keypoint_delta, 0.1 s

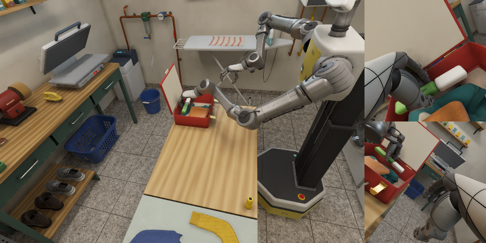R 256 783 1256, -33 94 6, -93 -34 16, 69, tips 12 8 134, 25 94 135, 7 93 135, -11 94 131. L -57 841 1090, -22 97 7, 94 23 -26, 26, tips 15 -29 135, 25 -71 136, 6 -71 135, -12 -70 131. Base. Camera 934, -7 67 74, 99 10 0

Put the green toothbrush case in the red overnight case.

R500500500t499499500i500500501m500500500r500501501 L499526500495498502504500500t500498500i500502499m500501499r500501500 B500500500
